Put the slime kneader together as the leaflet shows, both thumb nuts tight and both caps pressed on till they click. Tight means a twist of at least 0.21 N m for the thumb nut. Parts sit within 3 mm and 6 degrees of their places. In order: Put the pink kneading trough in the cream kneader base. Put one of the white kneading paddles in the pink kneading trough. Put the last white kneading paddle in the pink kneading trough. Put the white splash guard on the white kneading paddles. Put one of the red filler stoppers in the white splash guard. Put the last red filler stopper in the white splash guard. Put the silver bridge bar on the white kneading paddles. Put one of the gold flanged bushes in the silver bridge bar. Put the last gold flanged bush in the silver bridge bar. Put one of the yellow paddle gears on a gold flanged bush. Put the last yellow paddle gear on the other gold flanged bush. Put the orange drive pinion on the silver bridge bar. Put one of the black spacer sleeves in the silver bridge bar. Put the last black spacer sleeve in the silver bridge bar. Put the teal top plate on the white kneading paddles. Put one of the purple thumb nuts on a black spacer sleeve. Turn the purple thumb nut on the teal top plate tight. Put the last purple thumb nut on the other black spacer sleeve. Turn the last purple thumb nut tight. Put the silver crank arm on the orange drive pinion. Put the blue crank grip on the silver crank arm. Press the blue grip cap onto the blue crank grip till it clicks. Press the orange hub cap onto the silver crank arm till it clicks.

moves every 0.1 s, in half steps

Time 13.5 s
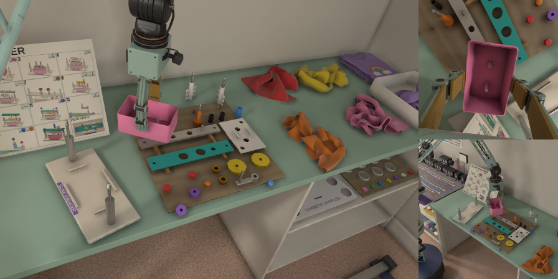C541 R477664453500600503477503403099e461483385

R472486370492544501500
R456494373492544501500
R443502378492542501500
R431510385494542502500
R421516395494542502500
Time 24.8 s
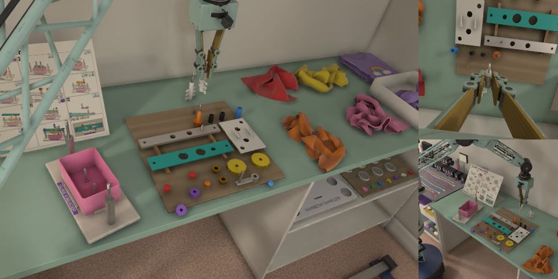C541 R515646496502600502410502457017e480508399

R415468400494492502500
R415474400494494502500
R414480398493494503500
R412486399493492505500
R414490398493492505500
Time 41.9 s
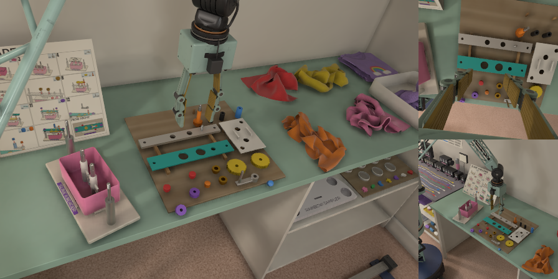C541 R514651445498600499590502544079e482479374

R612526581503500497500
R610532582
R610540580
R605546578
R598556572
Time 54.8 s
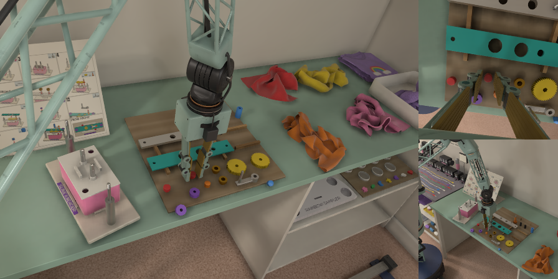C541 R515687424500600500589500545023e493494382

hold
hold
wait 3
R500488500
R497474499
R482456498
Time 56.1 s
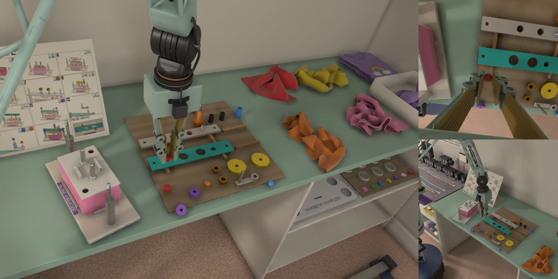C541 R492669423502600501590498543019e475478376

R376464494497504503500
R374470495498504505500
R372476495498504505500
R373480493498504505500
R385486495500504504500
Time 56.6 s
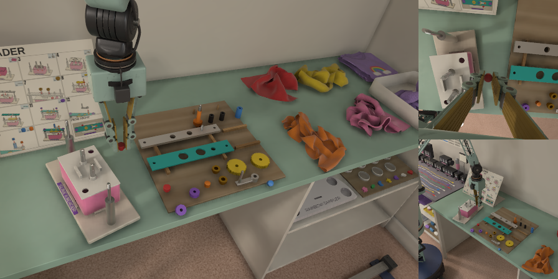C541 R460662421502600501592498540019e452470373

R397494494500504504500
R418502497
R435508499498502505500
R461514500
R483518500
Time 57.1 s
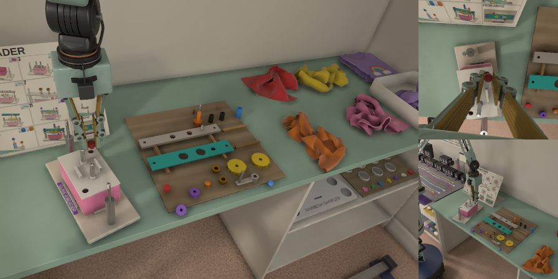C541 R443663421501600500593499538019e440469375

R496512500
hold
hold
R500506500
R500512500
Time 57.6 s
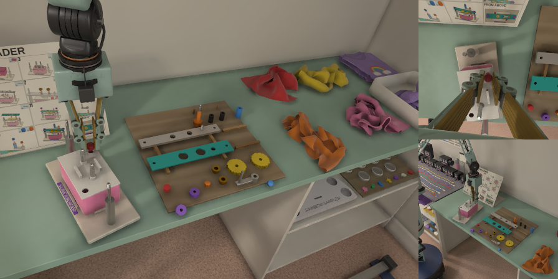C541 R443665420500600500593500538019e440471376

R500516500
R500514500
R500512500502500499500
R499512498
hold
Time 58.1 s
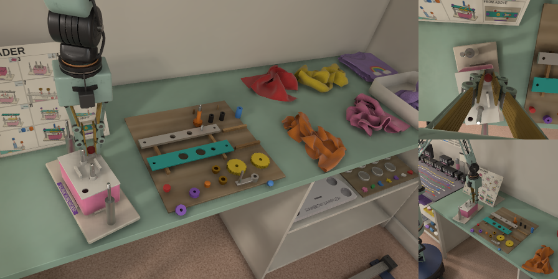C541 R443668420500600500593500538019e440473379

hold
hold
R500500500500500500512
hold
hold
hold
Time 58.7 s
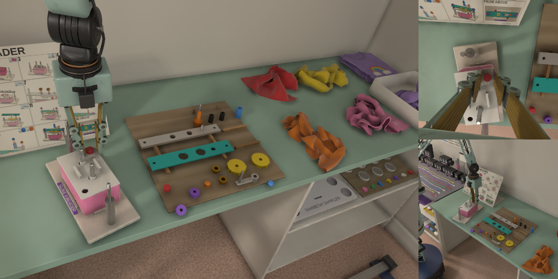C541 R443668420500600500593500538032e440473379

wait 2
R500496500
R500484500
R506472504500500500503
R520466507
R547468512500498500500
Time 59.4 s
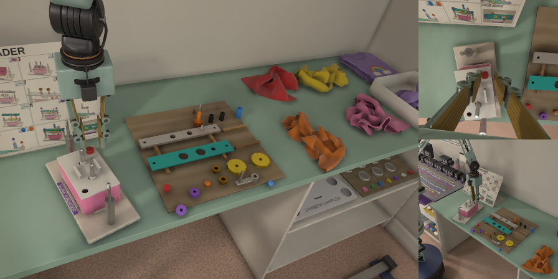C541 R446663421500600500592500538035e441470375

R580474514500496500500
R611484509498496501500
R629496500498496501500
R635508483500494500500
R633520466501494497500
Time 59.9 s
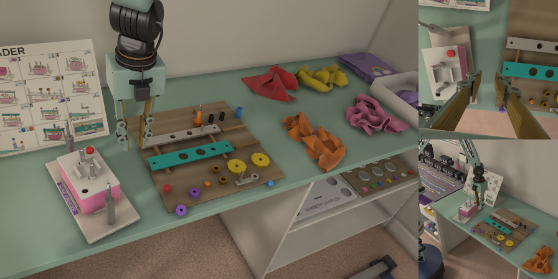C541 R475661421498600500591502542035e460470371

R621534454500494496500
R602548448500496496500
R578556451500496496500
R550560462
R525552476
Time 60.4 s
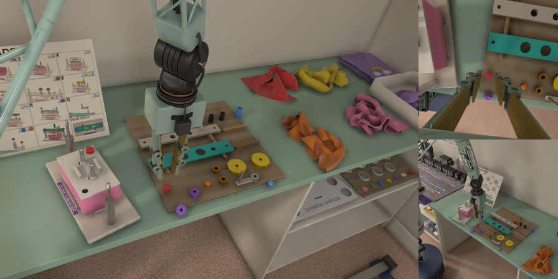C541 R496673410498600501589502545035e480477372

R508540488
R502522495
hold
hold
hold
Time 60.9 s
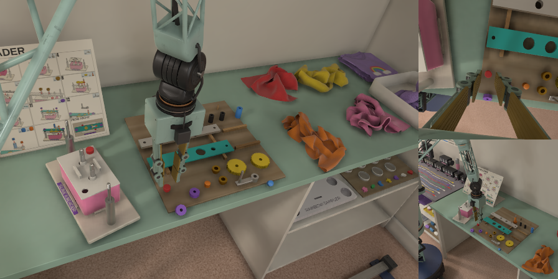C541 R497677409499600500589500545035e482480375

R500510500
R500520500
R500534500
R502540499
R502536499
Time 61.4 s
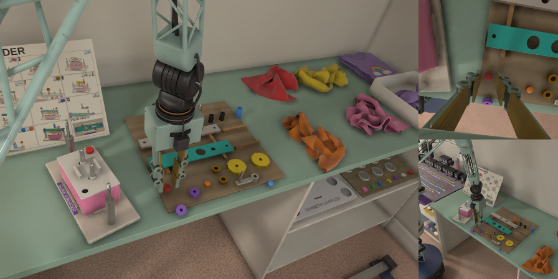C541 R497684409499600500589500545035e484485379

R500524500
R500508500
R500502500
hold
R500500500500500500465
hold
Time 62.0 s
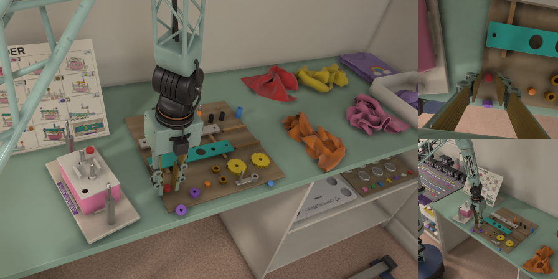C541 R497686409500600500589500545035e485488381

hold
hold
hold
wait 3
R500490500
R497474499
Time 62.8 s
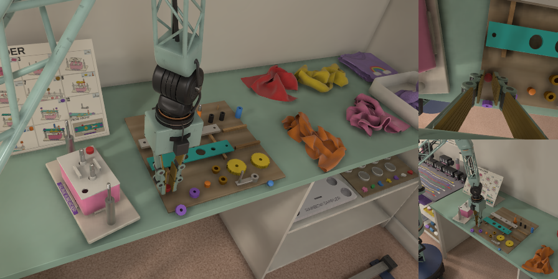C541 R497686409500600500589500545019e485487381

R495448498
R490426495
R476406488498502501500
R459396482498504501500
R435400471498504501500
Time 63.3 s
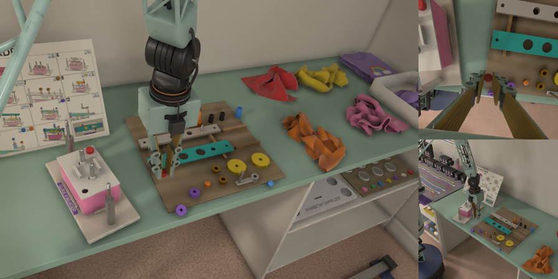C541 R492666407500600501590499544019e476471368

R417414463498504501500
R402436456496504501500
R391456450497504503500
R386480447495504504500
R386500447497504503500
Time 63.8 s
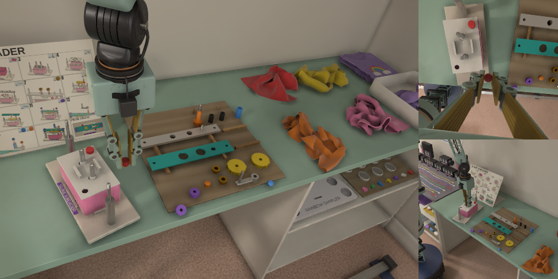C541 R468651396502600502591498541019e455456354

R399524453498504505500
R416542459498504505500
R442552471
R463552482
R484542491
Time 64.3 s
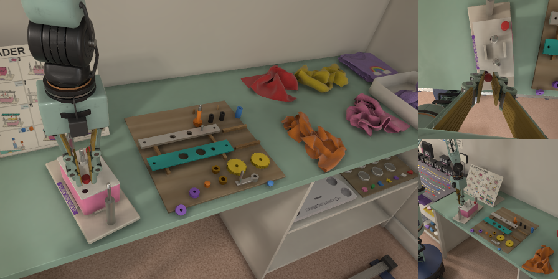C541 R449660387501600501592499538019e445460362

R495528498
R499512498
R500504500
hold
hold
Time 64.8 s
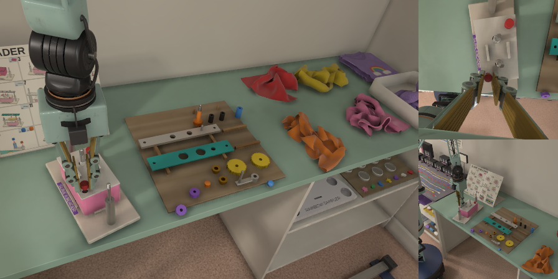C541 R448664387500600500592500538019e445463366

R499506498
R499512498
R500516500
R500514500
R500512500
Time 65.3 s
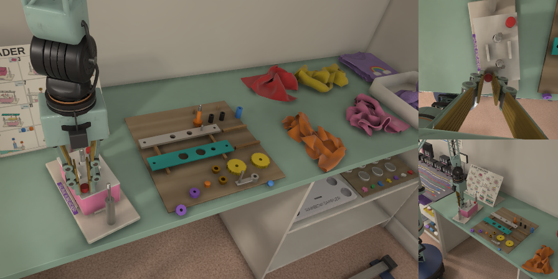C541 R448667387500600500592500538019e446465369

R500512500
hold
hold
hold
hold
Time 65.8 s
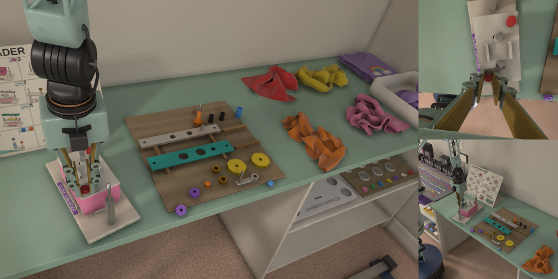C541 R448668387500600500592500538019e446467371

R500502500500500500512
hold
hold
hold
R498500501
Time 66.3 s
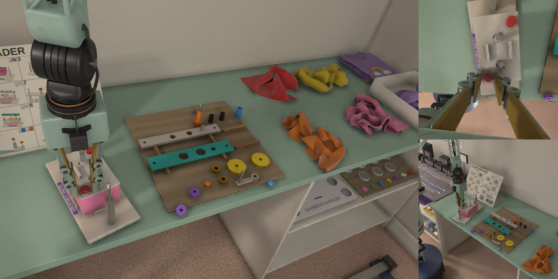C541 R448668387500600500592500538031e446467370

R500490500
R501474502500500500520
R505444507500496500500
R511420517500488500500
R519424527500484500500
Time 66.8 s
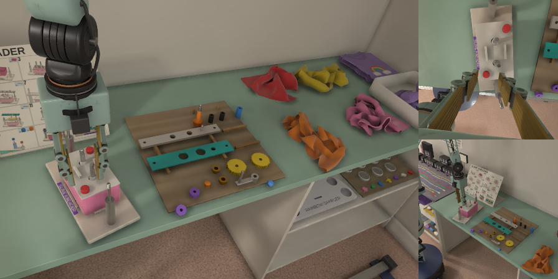C541 R449656389500600501590499543052e445459360

R517458521498488501500
R509490512
hold
hold
hold
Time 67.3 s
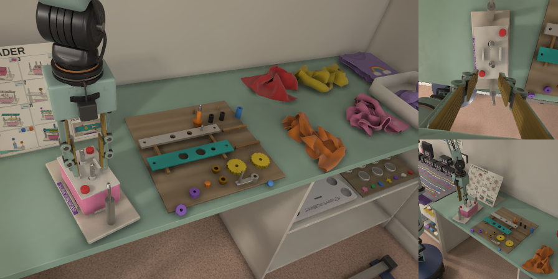C541 R451653391500600500589500546052e446456355

hold
R502500499 B500500501
R506500498 B500500503
R508500499500502500500 B500500504
R510500498 B500500505
R512500498500504500500 B499500507
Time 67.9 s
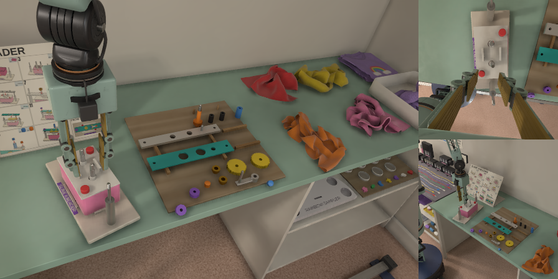C541 R451653391500600500589500546052e446456355

R516500496 B499500509
R518500497500504500500 B499500510
R523500498500504500500 B500500511
R524500495500506500500 B500500512
R524500495500506500500 B499500513
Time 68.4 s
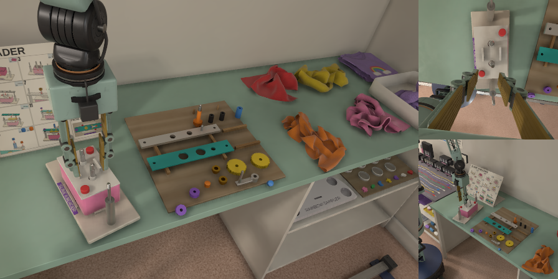C541 R451653391499600500589501546052e446456355

R528500494499506498500 B499500515
R530500495499506498500 B499500516
R532500494502506499500 B499500517
R534500493502508499500 B499500518
R536500493499508498500 B499500519
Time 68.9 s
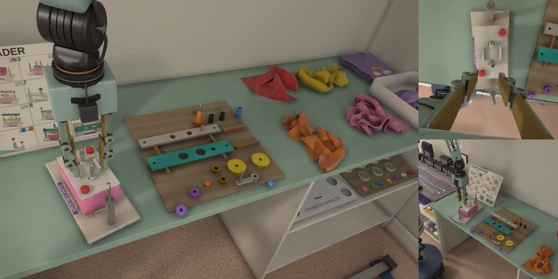C541 R451653391499600501589500546052e446456355

R538500494499508498500 B499500520
R540500493500508500500 B498501521
R541500491500508500500 B498501522
R542500493499510498500 B498500523
R544500492499510498500 B499500523
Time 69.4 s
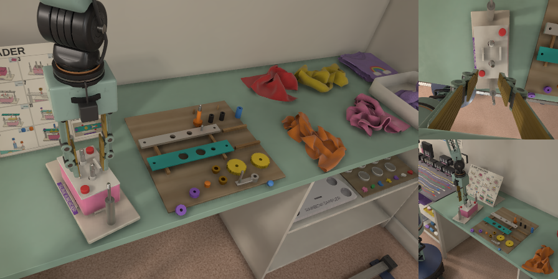C541 R452653391499600500589500546052e446456355

R544500492499510498500 B499500524
R547502493499510498500 B499500525
R548500490499510498500 B498500526
R548500490500510500500 B498501526
R549500488500510500500 B498501526
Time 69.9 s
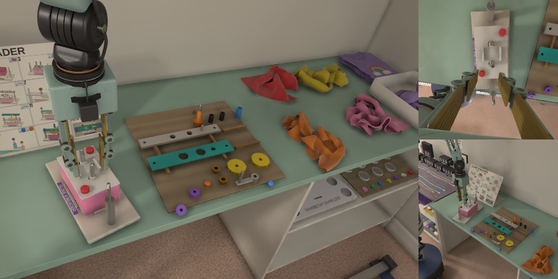C541 R451653391499600500589501546052e445456355

R550500490501510497500 B499500526
R550500490499510498500 B499500526
R550500490499510498500 B499501526
R550500492499512498500 B498501526
R550500490499512498500 B498500527
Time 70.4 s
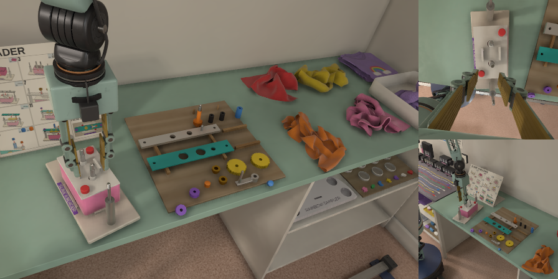C541 R452653391499600500589501546052e445456355

R550500490499510498500 B498500527
R550500490499510498500 B499501526
R547500488501510497500 B499501526
R547500488501510497500 B498501526
R547500488499510498500 B498501525
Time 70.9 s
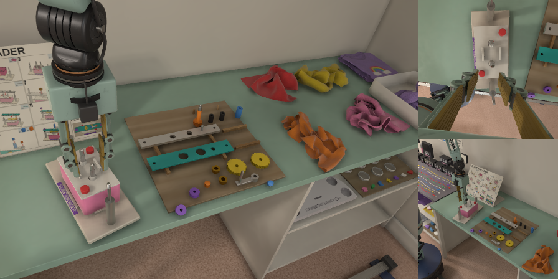C541 R451653391500600501589500546052e444456355

R548500492499510498500 B498501524
R546500491500510500500 B499500524
R543500490500510500500 B499500524
R543500490499510498500 B499501523
R541500491499508498500 B499501522
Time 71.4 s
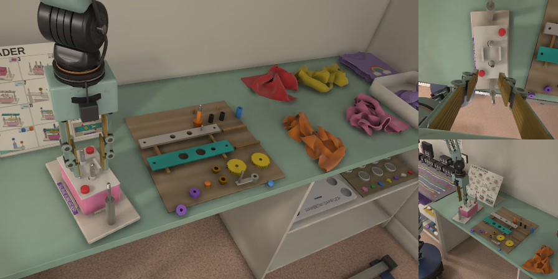C541 R452653391499600500589500546052e444456355

R540500491499508498500 B499501521
R540500491499508498500 B499501520
R536500493499508498500 B499501519
R533500492499508498500 B499500518
R532500494500506500500 B499500517
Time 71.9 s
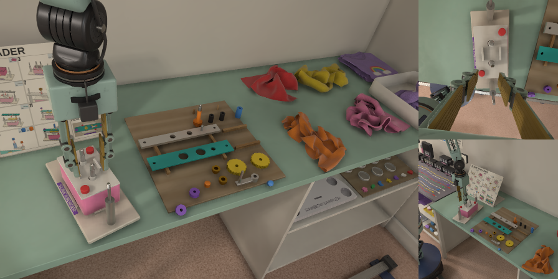C541 R452653391500600500589500546052e444456355

R530500495500506500500 B499501516
R528500494500506500500 B499501515
R525500493501506497500 B499500514
R526500494 B500500512
R520500497499504498500 B500501511
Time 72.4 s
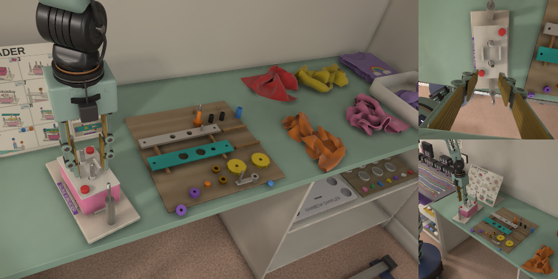C541 R452653391500600501589500546052e444456355

R516500498 B499501510
R516500496500504500500 B499500509
R514500497 B500500507
R512500498500502500500 B500500505
R506500498 B500500504
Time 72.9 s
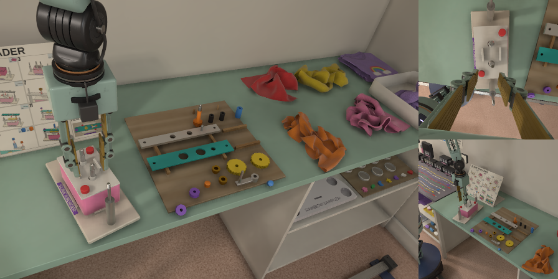C541 R451653391500600500589500546052e443456355

R506500498500502500500
hold
hold
hold
hold
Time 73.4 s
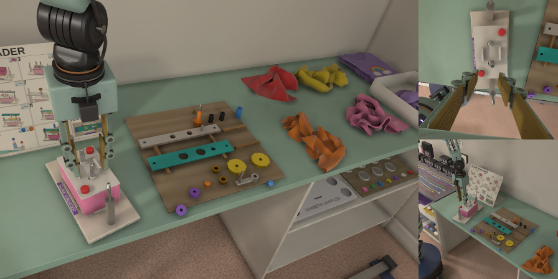C541 R452653391500600500589500546052e443456355

hold
R505490507500494500500
R513482517500484500500
R528476539500470500500
R544478565500458500500
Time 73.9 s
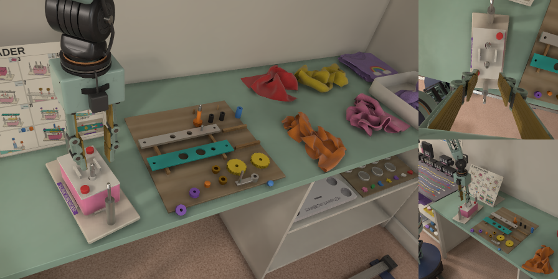C541 R455649396499600500581500559052e444455353

R562484590500448500500
R572490605500442500500
R579498611501440497500
R580504613501440497500
R579510611503440497500
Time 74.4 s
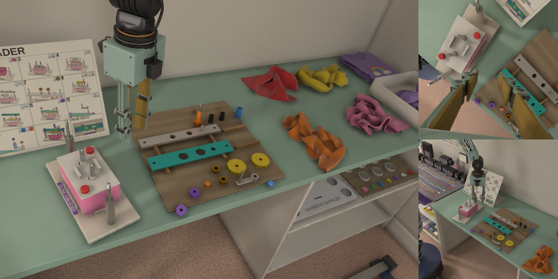C541 R474647423498600498541502591052e454462362

R578516614504440499500
R577522612506440498500
R579530611506440498500
R576542608505440496500
R573552603507442495500
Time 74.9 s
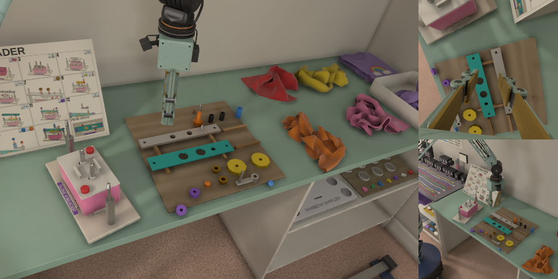C541 R494654451498600497488503599052e465479378

R562564590507446497500
R552572574507452497500
R534572551507464495500
R520566529507478495500
R507548512
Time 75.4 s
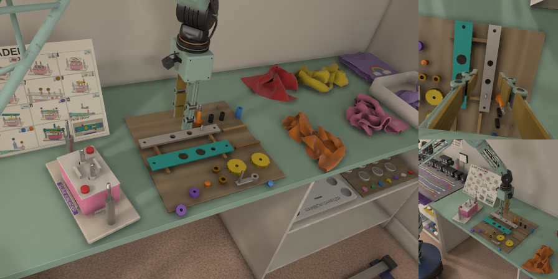C541 R504671465499600498456501590052e474499392

R501532504506498498500
R499514498
hold
hold
hold
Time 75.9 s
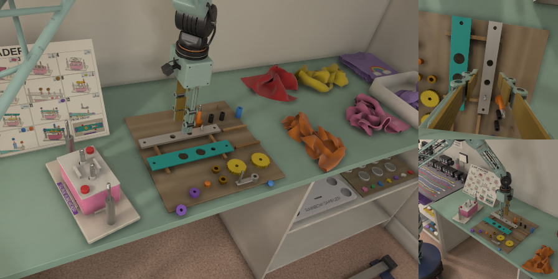C541 R504674465500600500456500590052e474500393

R499506503
R499516503
R501530502
R501538502
R501540502
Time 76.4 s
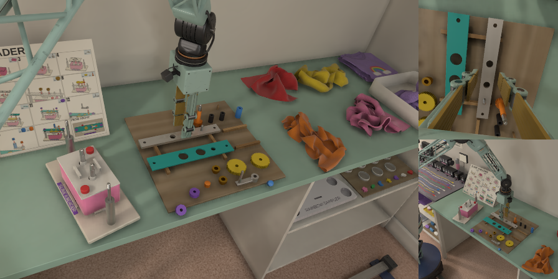C541 R504680465500600500456500590052e475504395

R500538500
R499528498
R500518500
hold
hold
